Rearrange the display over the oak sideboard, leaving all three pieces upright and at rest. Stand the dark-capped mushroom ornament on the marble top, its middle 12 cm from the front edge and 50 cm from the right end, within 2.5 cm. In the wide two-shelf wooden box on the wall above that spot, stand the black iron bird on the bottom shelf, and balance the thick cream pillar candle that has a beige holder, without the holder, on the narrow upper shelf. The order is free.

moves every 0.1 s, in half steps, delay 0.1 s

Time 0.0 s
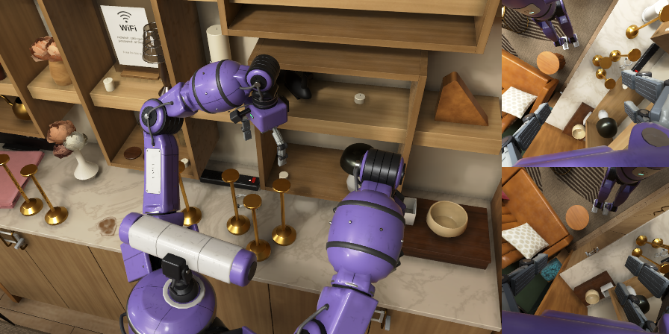C546 R547719395500600500451500587128e514694326 L494720478500600500451500587128e422699494

hold
L506508504502498499500
L515522509506496495500
L526540514511492491500
L537556518515490489497
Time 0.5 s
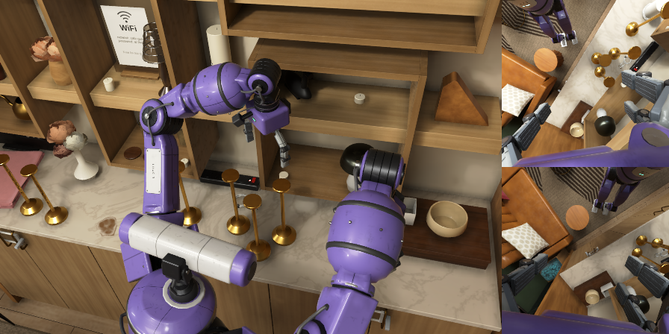C546 R547719395500600500451500587128e514694326 L496723479503600503449498586128e422699495

L548568522517488485500e497508508
L554574526520484482500e501510511
L556578525524484480500e509516516
L556578527524484480497e517516514
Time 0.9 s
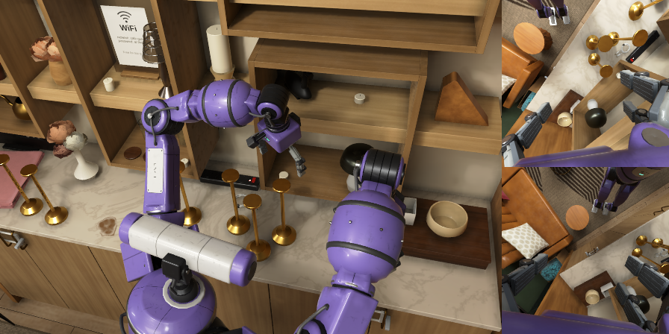C546 R547719395500600500451500587128e514694326 L507739485513597519439492579125e422702497

L555580528524484480500e522518514
L556578527524484480500
L556578527524484480500
L556576525526484479497
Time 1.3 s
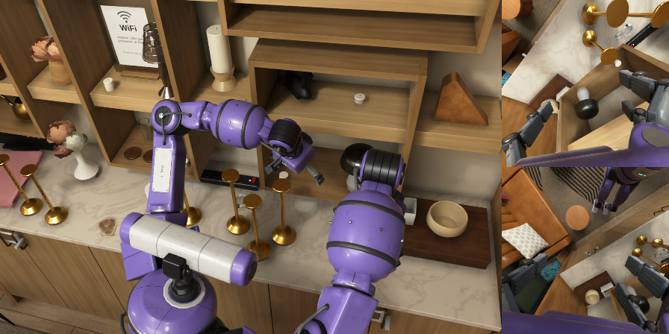C546 R547719395500600500451500587128e515694326 L520757491522590539429488569122e427705500

L553578524525484478500
L554578526523484478500e560504488
L556578527524484480500
L556576527524484480497
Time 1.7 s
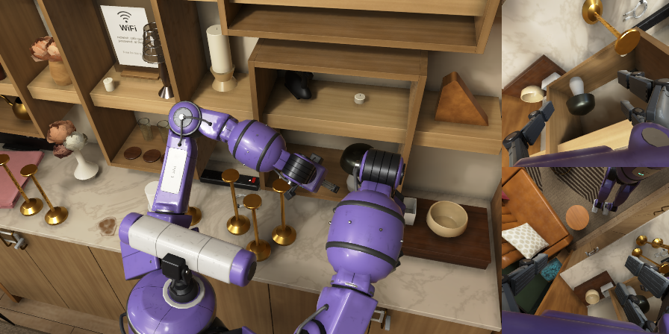C546 R547719395500600500451500587128e514694326 L532774497528576558418487556119e439706499

L556582525524484480500
L556578527524484480500
L555578528524484480500e599538467
L554578526526484479497e605554465
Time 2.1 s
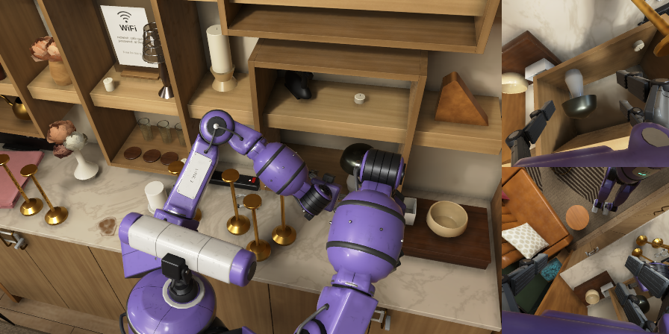C546 R547719395500600500451500587128e514694326 L544792503529560574410490543116e459712495

L553576524524484480500e599566467
L553572524522486481500
L545562521519488485500
L534550515515492489500
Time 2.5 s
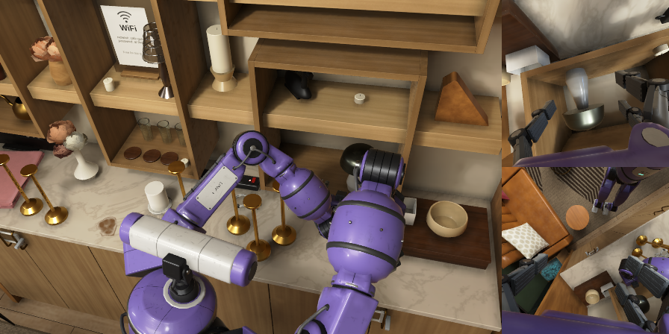C546 R547719395500600500451500587128e514694326 L555809509527543586405497531113e481726487

L523532511510494493500
L514520507506496495500
L508512503505498496500
L505508502
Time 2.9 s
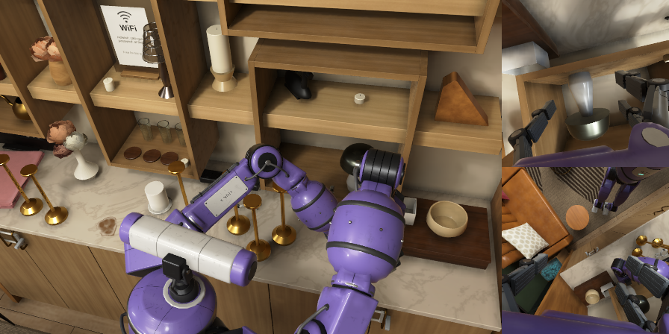C546 R547719395500600500451500587128e514694326 L560815511525535590404500526113e489736483

hold
hold
L502500504
L509502514
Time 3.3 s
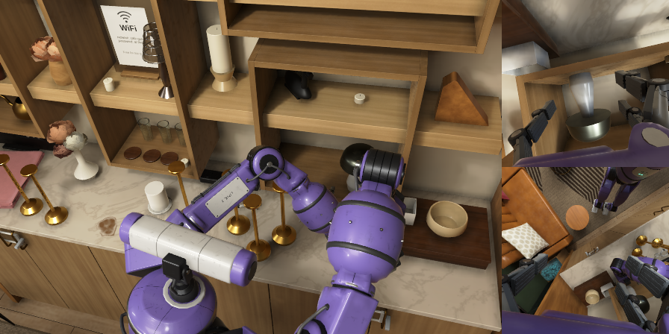C546 R547719395500600500451500587128e515694326 L561816511525534591404500526113e490737483

L518504529
L528506547
L536506563e495530522
L532506569e489538534
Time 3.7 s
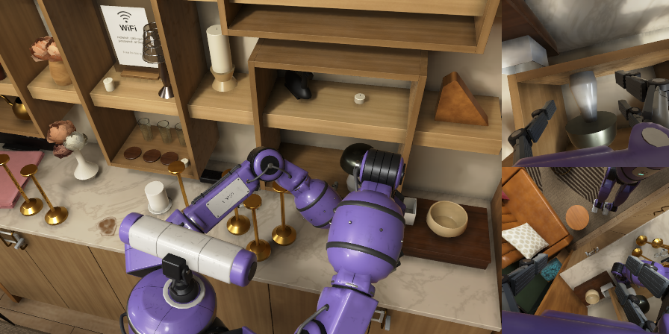C546 R547719395500600500451500587128e515694326 L565817519524534591403500526113e491739484

L524504571
L516504559
L513500547
L510500535
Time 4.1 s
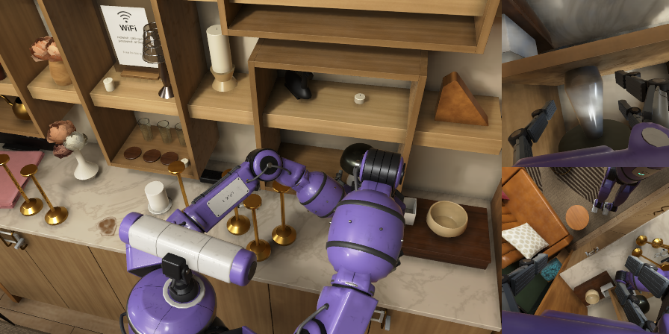C546 R547719395500600500451500587128e514694326 L570818533524535591403500526113e489746490

L508500527
L503500516
hold
hold
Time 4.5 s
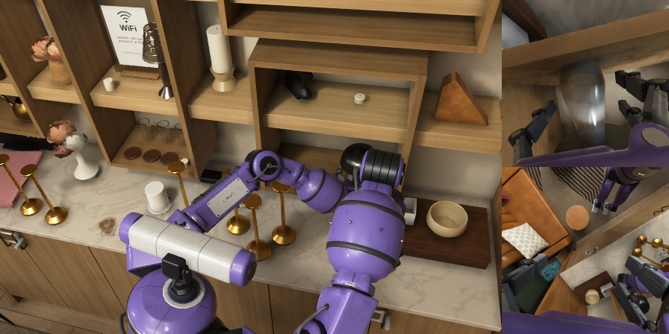C546 R547719395500600500451500587128e514694326 L572818538525535591404500526113e488748491

L501500497502500499460
L501500497500500500460
L500502500500500500460
hold
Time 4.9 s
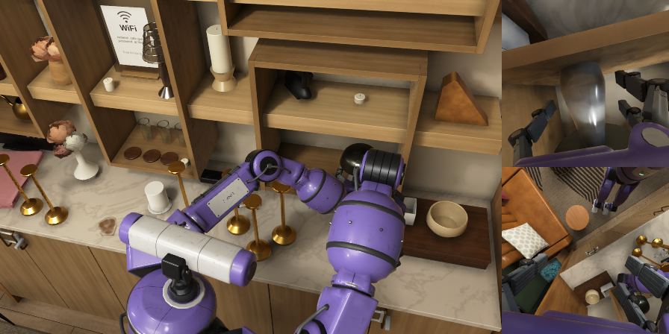C546 R547719395500600500451500587128e514694326 L572818538525534591404500526113e488748491

hold
L500498500500500500460
L502498499500500500460
L502500499500500500490
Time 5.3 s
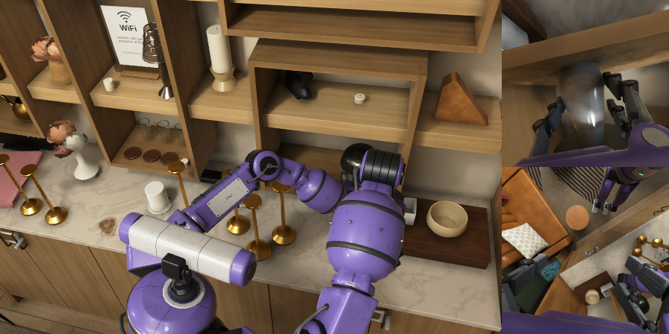C546 R547719395500600500451500587128e514694326 L572818538525534591403500526076e488748491

L501500497500502500490
L499500498500500500490
L500498500500500500500
L500488500
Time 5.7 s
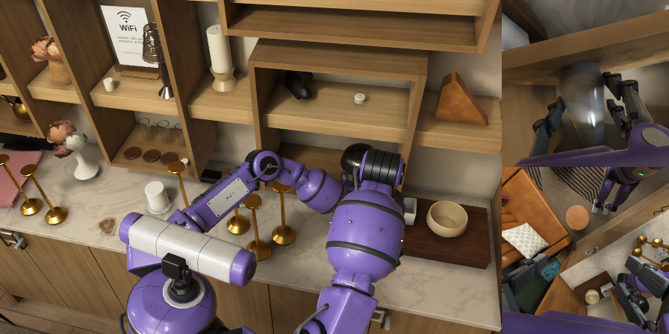C546 R547719395500600500451500587128e514694326 L572818538525534591404500526075e488748491

L500478500
L500472500
L499474498
L499484498
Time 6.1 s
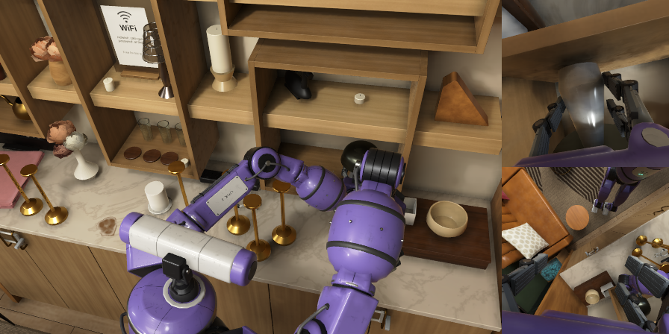C546 R547719395500600500451500587128e514694326 L572814538525534590404500527075e487746491

hold
hold
L500498500
L498496496
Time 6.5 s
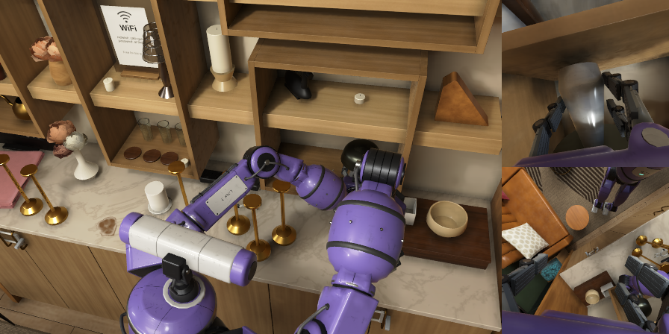C546 R547719395500600500451500587128e514694326 L572813538525534591404500527075e487745491

L493496481
L487496462
L483492440
L479492421
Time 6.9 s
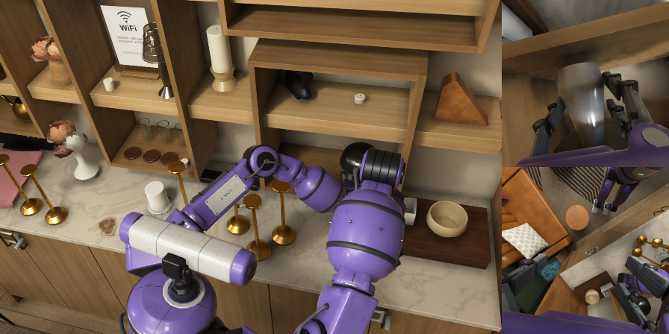C546 R547719395500600500451500587128e514694326 L570813532525534591404500527075e487743491

L476496405
L476504399
L480520399
L483536402
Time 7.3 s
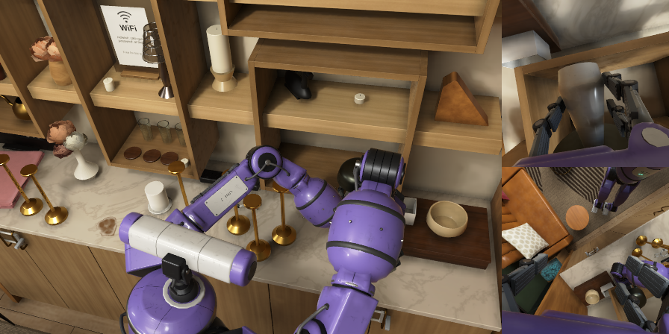C546 R547719395500600500451500587128e514694326 L565813512526534591404500527075e489739486

L489554408
L492564416
L495568417
L494570421
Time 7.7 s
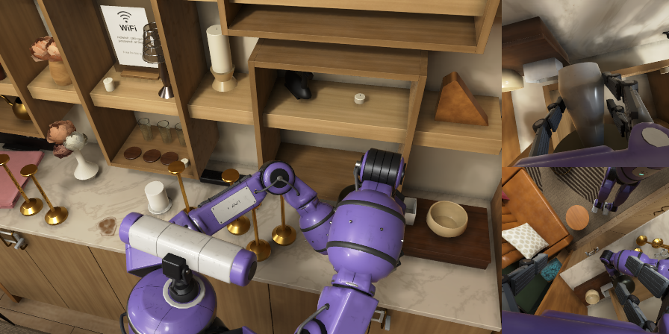C546 R547719395500600500451500587128e514694326 L563827489525534591404500526075e500749474

L495578432
L496586444
L498588468
L499586489
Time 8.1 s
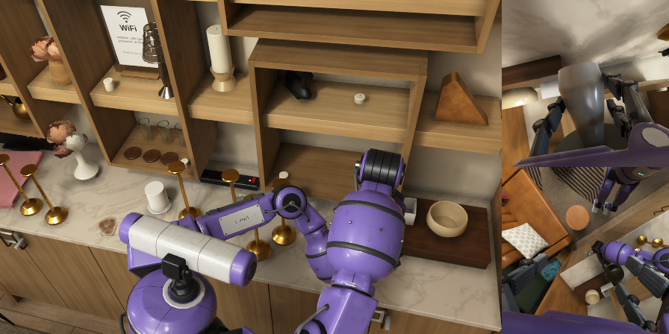C546 R547719395500600500451500587128e514694326 L562846478524534591403500526075e506765464

L499570498
L497550499
L499532498
L499524498
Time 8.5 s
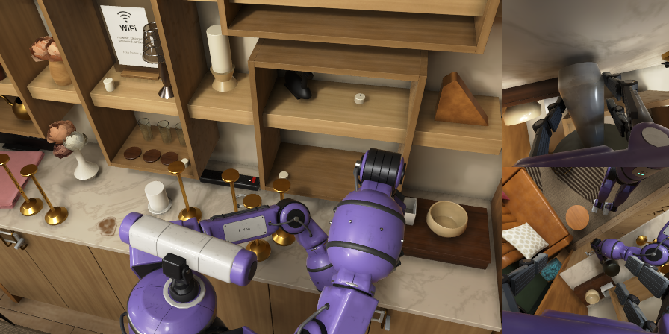C546 R547719395500600500451500587128e514694326 L562858477525534591404500526075e507774462

hold
hold
L500500500
hold
L500502500500500500537
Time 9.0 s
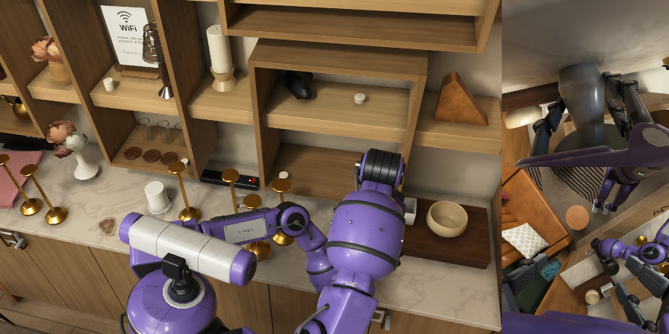C546 R547719395500600500451500587128e514694326 L562860477525534591404500527075e507777461

hold
hold
hold
hold
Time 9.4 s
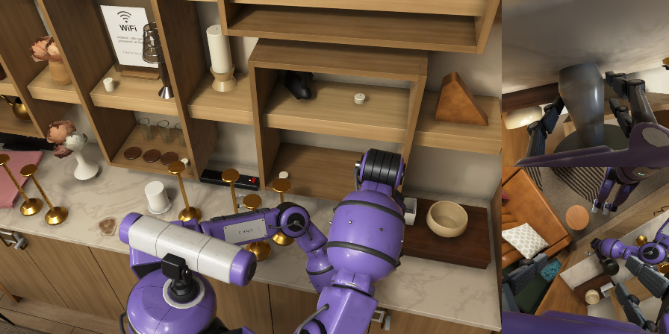C546 R547720395500600500451500587128e514694326 L562861477525534591404500527093e507777461

L499498498
L498498496
L494496483
L490496465
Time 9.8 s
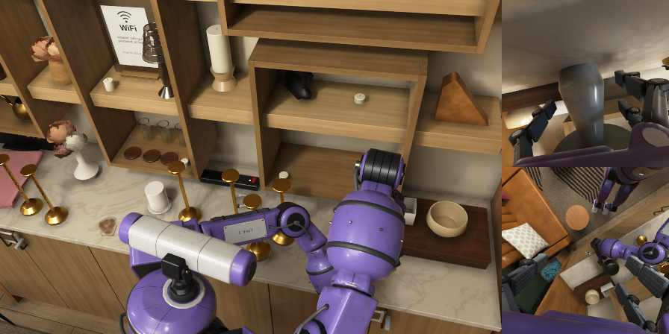C546 R547719395500600500451500587128e514694326 L562861477525534591404500527112e507777461

L484492441
L478490420
L475484408
L475474408e513484441
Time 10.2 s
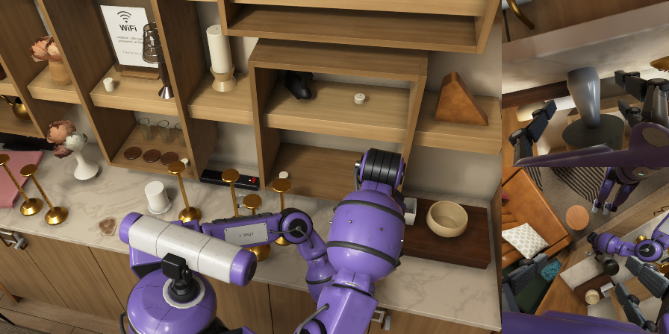C546 R547719395500600500451500587128e514694326 L558859462525534590404500527112e509777455

L479448426e512440435
L486420449e506402436
L494402477e496388458
L497396495e487396486
